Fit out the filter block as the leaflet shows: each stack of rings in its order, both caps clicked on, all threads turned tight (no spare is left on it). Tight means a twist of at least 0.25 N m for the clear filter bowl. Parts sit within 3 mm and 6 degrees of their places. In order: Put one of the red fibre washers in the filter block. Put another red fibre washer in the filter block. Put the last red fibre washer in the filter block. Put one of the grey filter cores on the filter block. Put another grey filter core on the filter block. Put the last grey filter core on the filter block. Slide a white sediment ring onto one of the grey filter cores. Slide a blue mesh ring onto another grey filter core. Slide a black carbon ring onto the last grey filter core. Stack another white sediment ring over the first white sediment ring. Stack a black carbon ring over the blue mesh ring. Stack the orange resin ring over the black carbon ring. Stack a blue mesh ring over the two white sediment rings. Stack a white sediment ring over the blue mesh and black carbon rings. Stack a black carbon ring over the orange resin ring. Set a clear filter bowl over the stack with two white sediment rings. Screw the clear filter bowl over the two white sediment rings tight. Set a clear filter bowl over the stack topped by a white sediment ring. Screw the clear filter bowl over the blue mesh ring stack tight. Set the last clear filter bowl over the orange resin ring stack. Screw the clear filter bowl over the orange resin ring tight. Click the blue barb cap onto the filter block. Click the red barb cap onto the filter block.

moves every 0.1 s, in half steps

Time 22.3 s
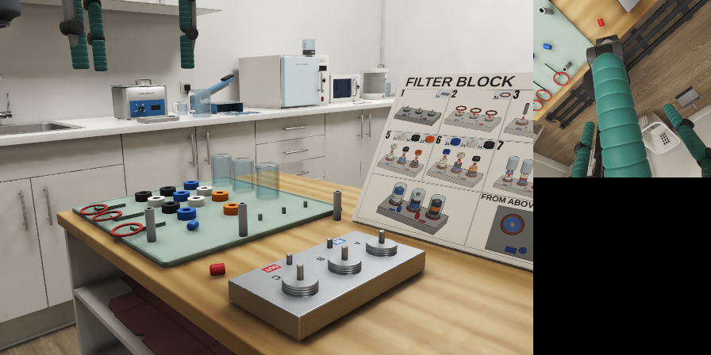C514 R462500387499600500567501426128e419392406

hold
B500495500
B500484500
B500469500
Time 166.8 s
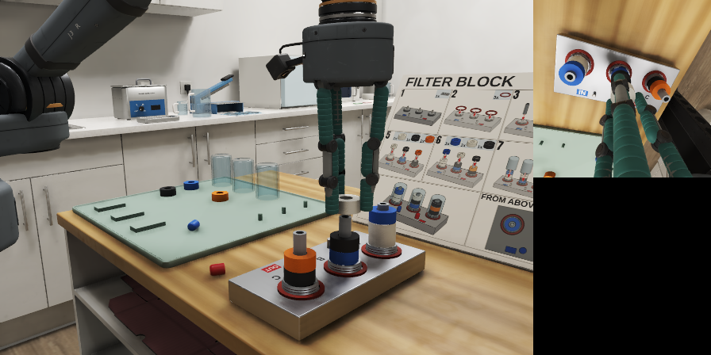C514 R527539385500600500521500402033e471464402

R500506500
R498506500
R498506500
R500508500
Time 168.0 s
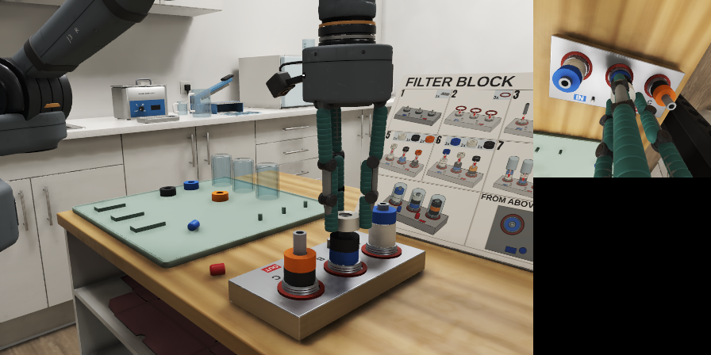C514 R527545385500600500521500402033e471466402

R500508500
R500508500
R500510500500500500515
hold
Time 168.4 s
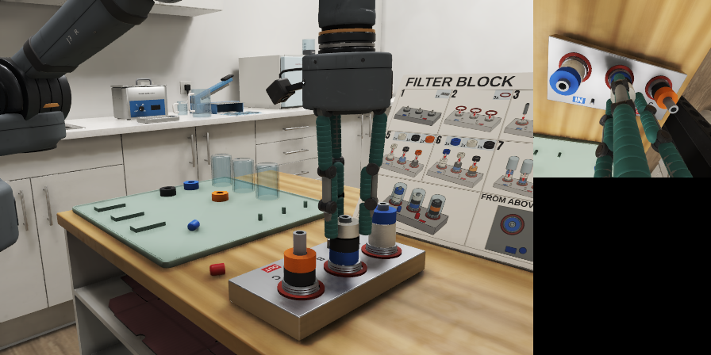C514 R527547385500600500521500402034e471467402

hold
hold
hold
hold
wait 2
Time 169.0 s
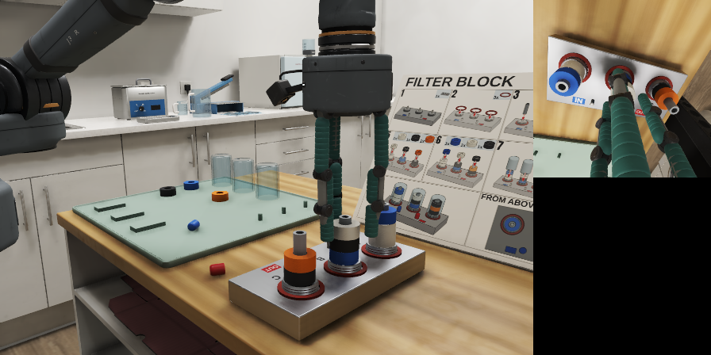C514 R527547385500600500521500402049e471467402

R497474506
R489450515
R471458541
R452480568
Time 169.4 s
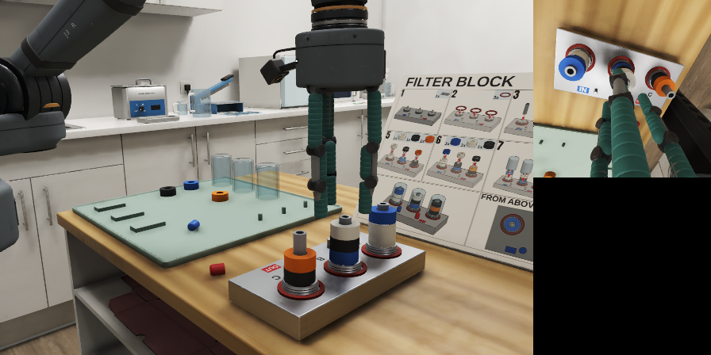C514 R524540389500600500521500402049e467462405

R441496585
R437504588
R437506584
R439506584
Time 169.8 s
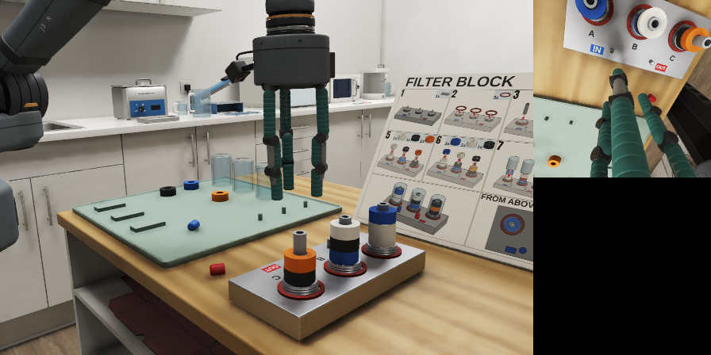C514 R510540407501600500521500402049e453457416

R439506586e441490541
R439508586e439496539
R439508586
R439508586
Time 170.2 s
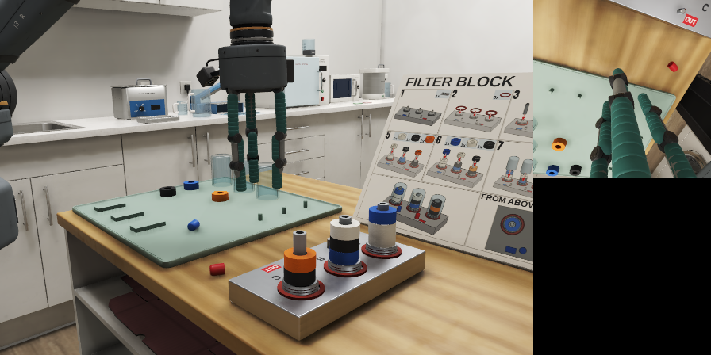C514 R497542426501600500520500402049e440454425

R439508587
R439506586
R439506586
R439506586
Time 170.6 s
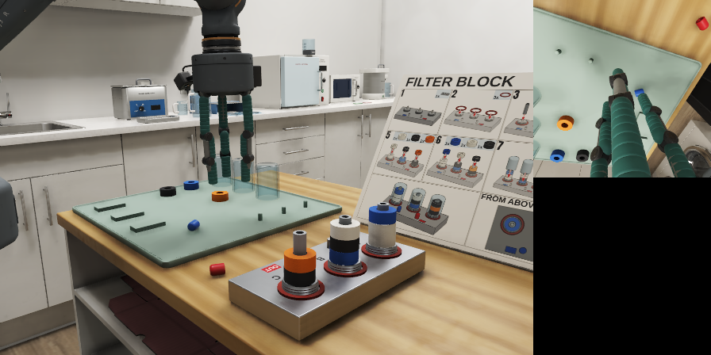C514 R484543445500600499520499402049e429452433

R439508586
R437508586
R439506587e459506532
R439506586
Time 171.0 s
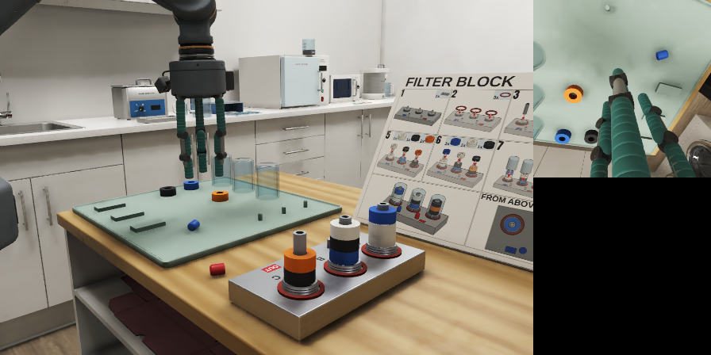C514 R470545464500600499520499402049e420452440

R439508586
R439508586
R439508586
R439508586
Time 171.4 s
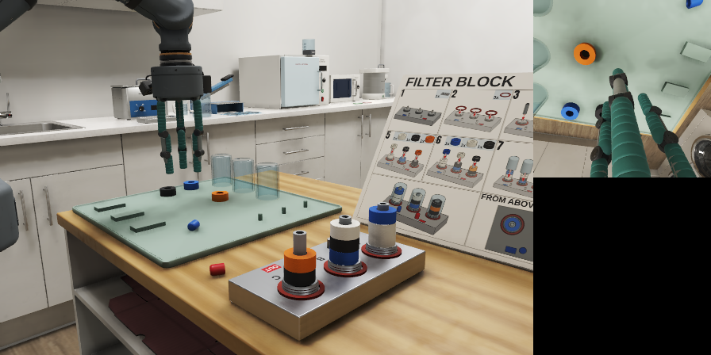C514 R457547482500600499520499402049e413454449

R441512583
R444518577e473524536
R460532554
R478540528504500500500
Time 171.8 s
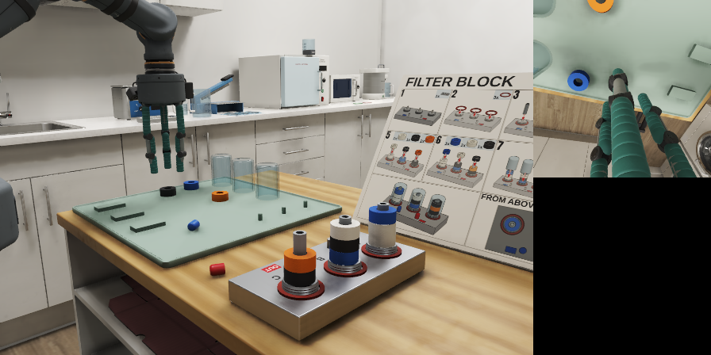C514 R445551498500600498521498402049e408459457

R495528510
hold
hold
hold
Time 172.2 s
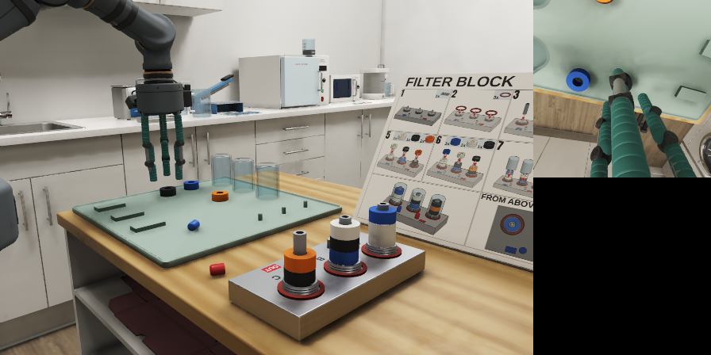C514 R445554499500600500520500402049e408460458

R500518500
R502536500
R502536500
R502526498
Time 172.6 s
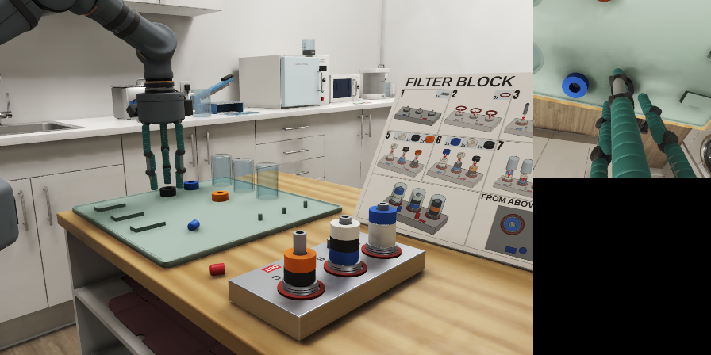C514 R445560499500600500520500402049e409463459

R500518498
R500516500
R500510502
hold
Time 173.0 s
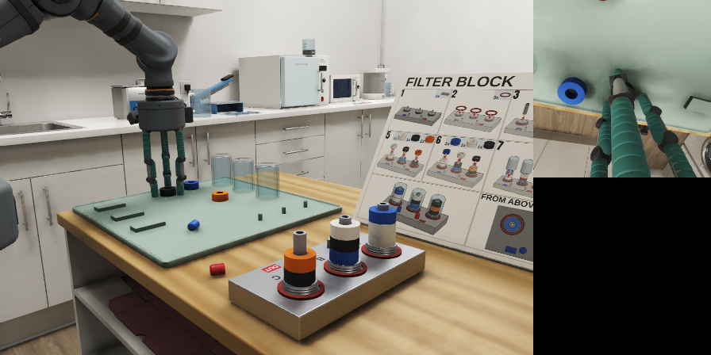C514 R445564499500600500520500402049e409464459

R500500500
R500500500500500500481
R500500500
hold
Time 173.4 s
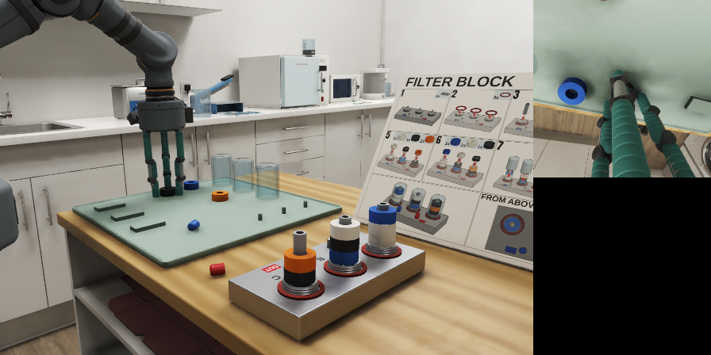C514 R445564499500600500520500402040e409464459

hold
hold
hold
hold
hold
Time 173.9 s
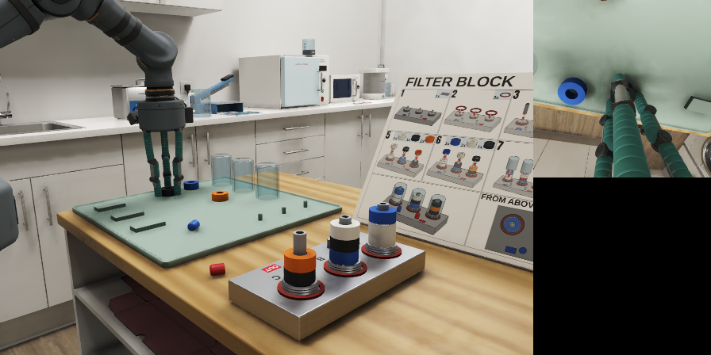C514 R445564499500600500520500402034e409464459

R505474490
R514452473
R529452443
R543468418
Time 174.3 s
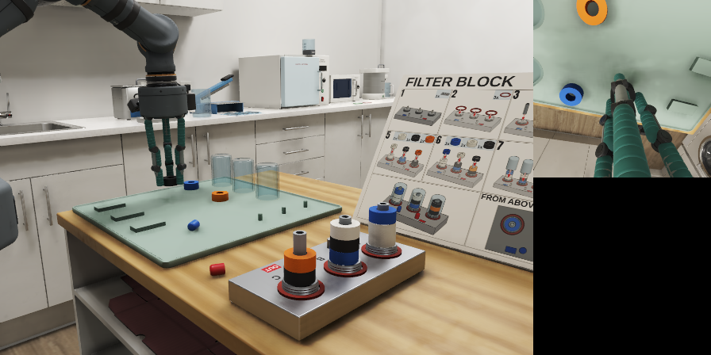C514 R449555490501600501521501402034e409459454

R550478407
R550482405e522486452
R550482403
R550482403
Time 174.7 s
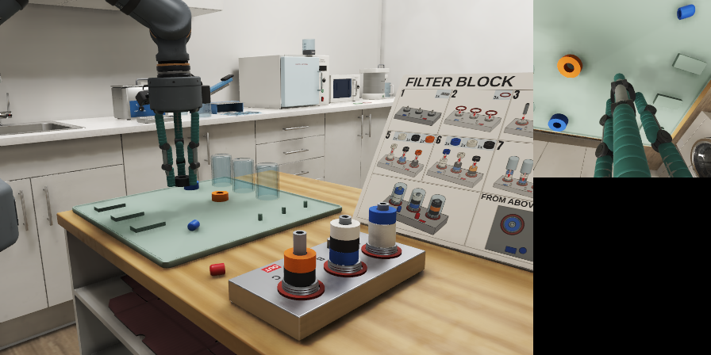C514 R460551470500600501521501402034e413454443

R552482403
R552484403
R550482403
R550482405498500500500
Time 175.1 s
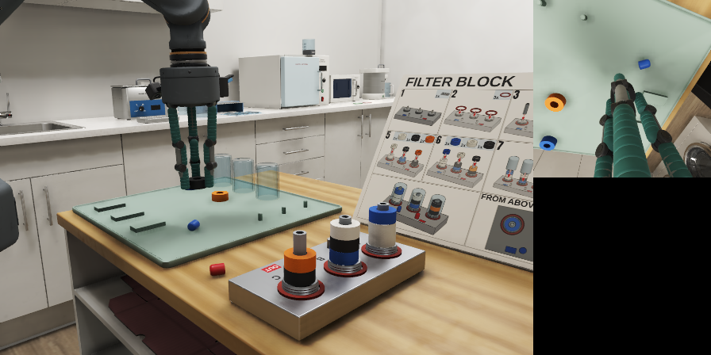C514 R471547449500600501521501402034e419450434

R550482405
R550482403e531502463
R550482403498500500500
R550482403
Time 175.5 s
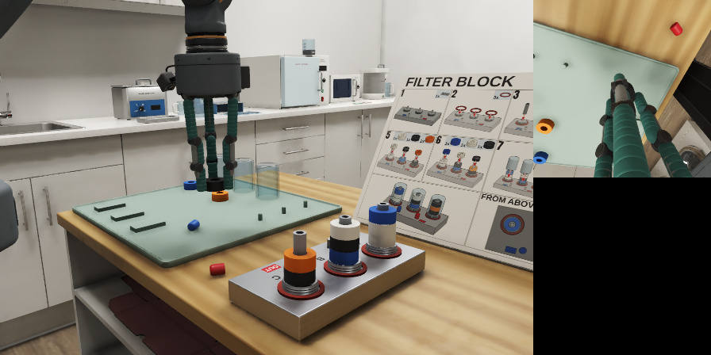C514 R482543428500600501521501402034e426450426

R552484405
R552484405
R550482403
R550482403
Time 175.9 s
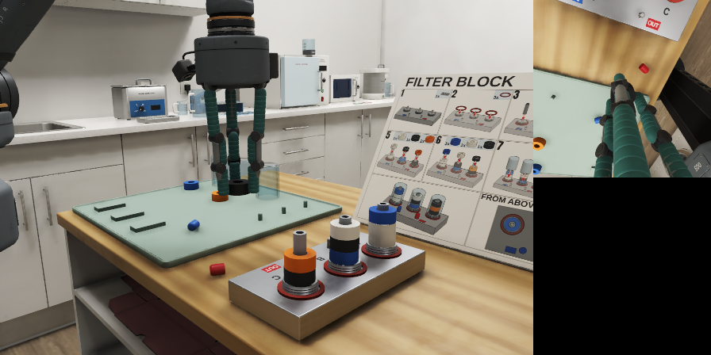C514 R493539407500600500521500402034e436451418

R550482403e549516458
R550482405e552520455
R550482405
R550486405
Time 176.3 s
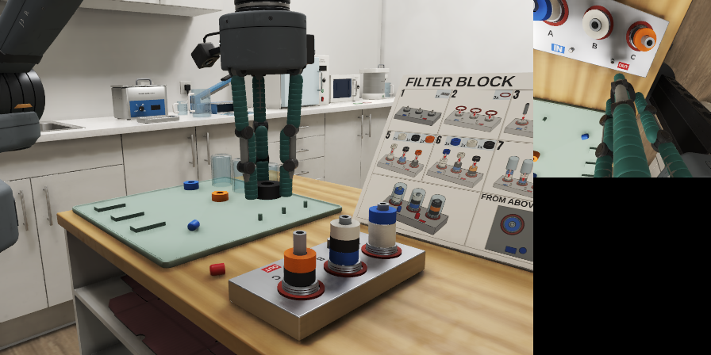C514 R504535386499600500521501402034e448455408

R546494410
R541502420
R528518447498500498500
R514532477
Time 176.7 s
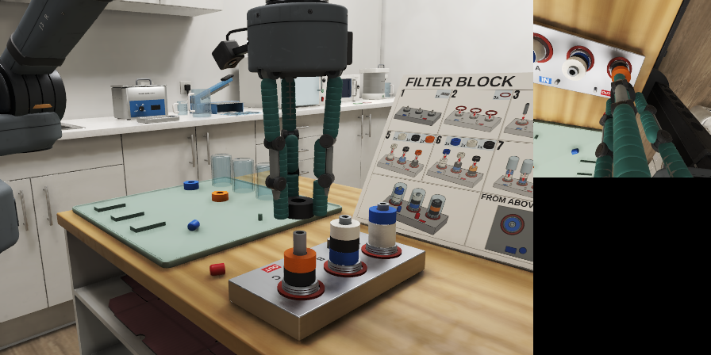C514 R512537371499600500521501402034e459459397

R504524496
hold
hold
hold
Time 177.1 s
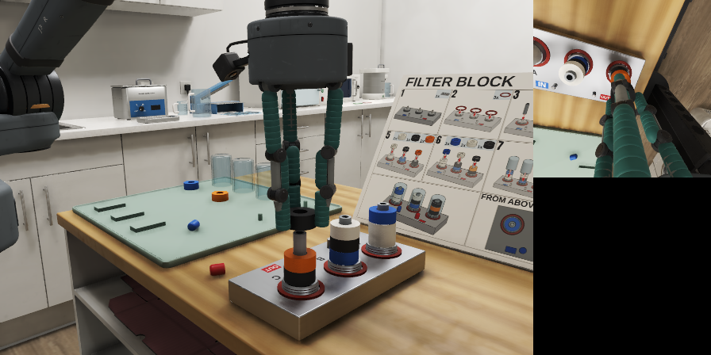C514 R512539371500600500521500402034e460460397

R500502500
R500504500
R500506500
R500506500
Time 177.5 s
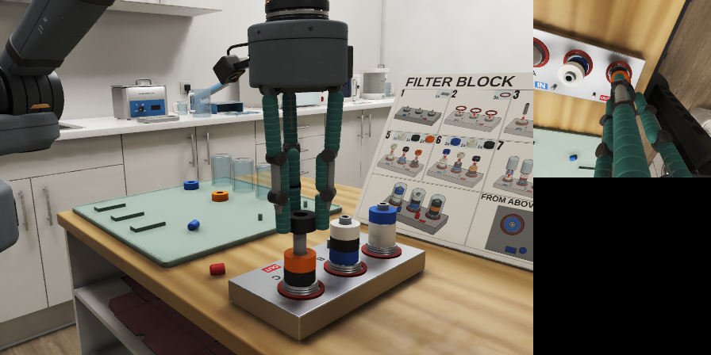C514 R512540371500600500521500402034e460460397

R500506502
R500506502
R498508500
R500510500
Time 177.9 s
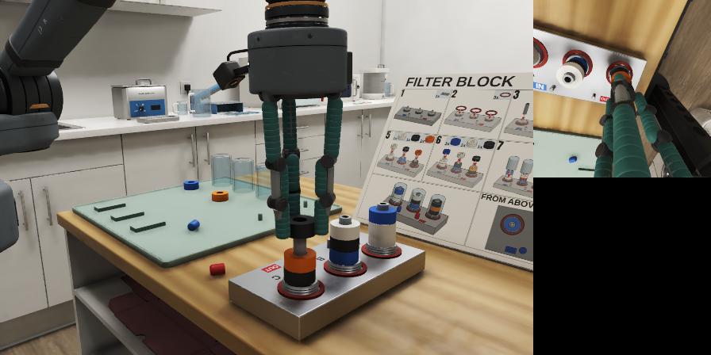C514 R512542371500600500521500402034e460461397

R500510500
R500510498
R500510498
R500510500
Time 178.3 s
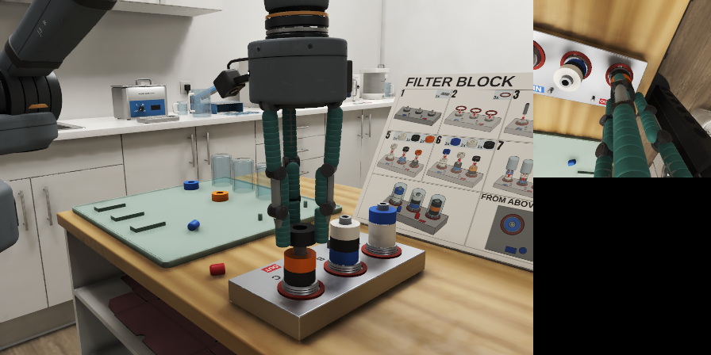C514 R512544371500600500521500402034e460462397

R500510500
R500510500
R500510502
R500508502
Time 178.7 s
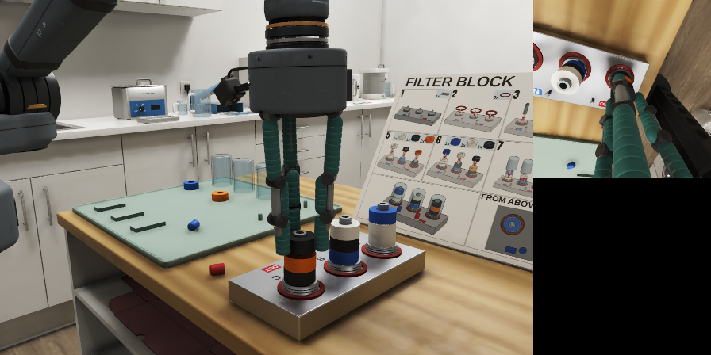C514 R512546371500600500521500402034e460462397

R500508500500500500515
hold
hold
R500500500
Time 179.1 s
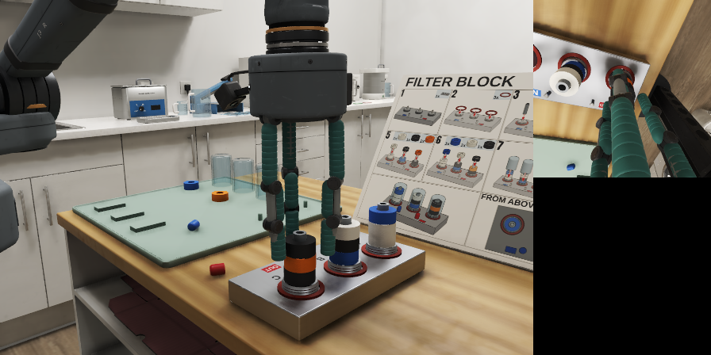C514 R512547371500600500521500402049e460463397

hold
hold
R501474506500496500500e496498504
R499450516500494500500e489484513
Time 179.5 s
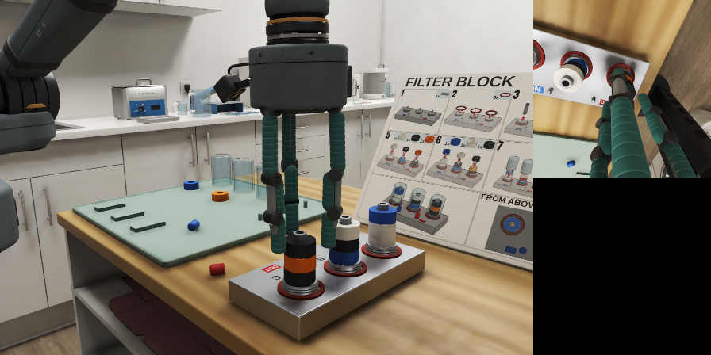C514 R512543372500600500522500403049e460463397

R494452551500488500500
R493470583500482500518
R493484603500480500500
R491492607500478500500
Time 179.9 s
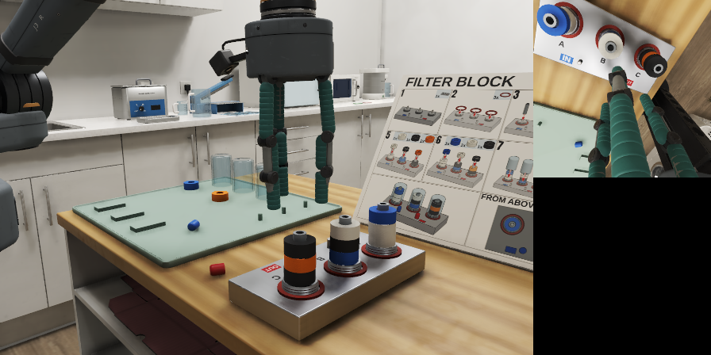C514 R511537390501600500535499406059e455458406

R491496605500478502500
R493496605500478502500
R493496607500478500500
R491496607502478500500
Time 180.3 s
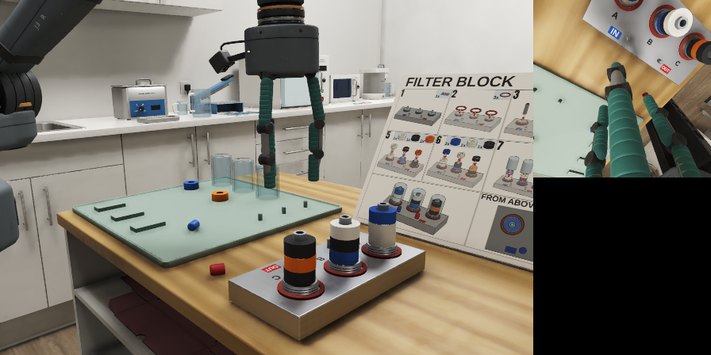C514 R509536413500600499551499414067e451456418

R491496605502480500500e486504547
R493496603500480500500e492510549
R491496607500478500500
R491496607502478500500
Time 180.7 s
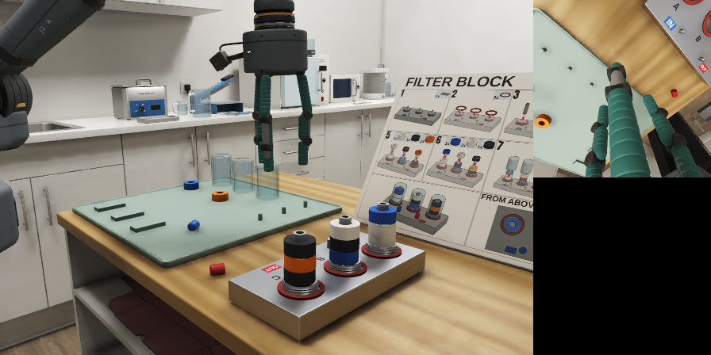C514 R507535437500600499564499423067e448457429

R491496605502480500500
R493496605500478500500
R493496605500478500500
R493496605502478500500
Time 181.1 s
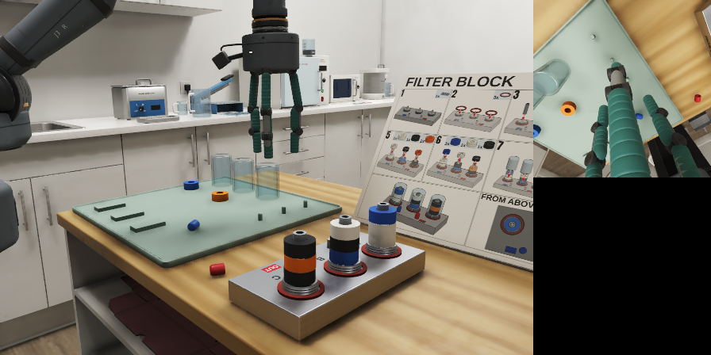C514 R505534463500600499577499436067e449460443

R491496605502478500500
R491496605502480500500
R493500603502480500500e517530553
R494508595502480500500e516534549
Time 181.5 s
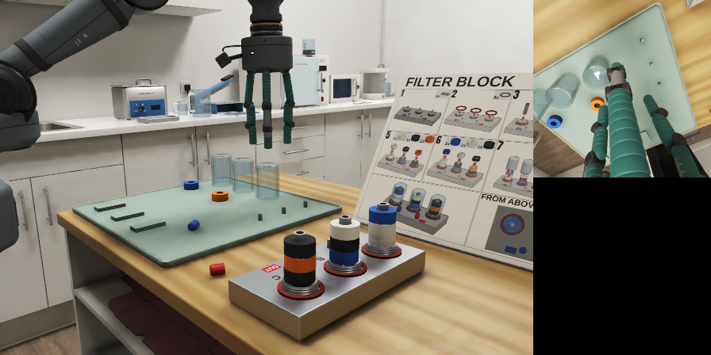C514 R503534482500600499585499447067e452464452

R494526569502484500500e509530537
R497536538502490500500e502526522
R501526516
R500508504502498500500
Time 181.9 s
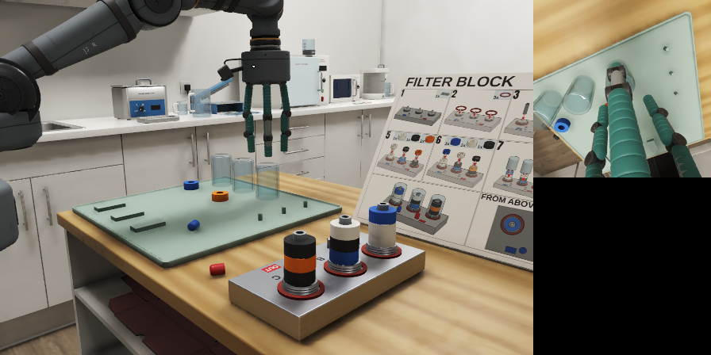C514 R503540490500600499588500453067e454469458

R502500500
hold
R500502500
R496508500
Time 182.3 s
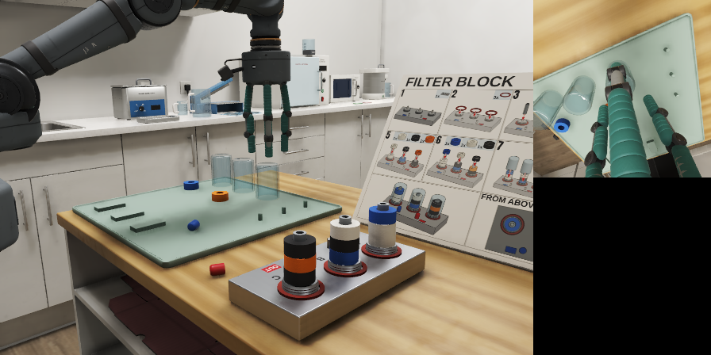C514 R503540490500600500588500453067e454469458

R492514501
R494520501
R498522500
R500528500
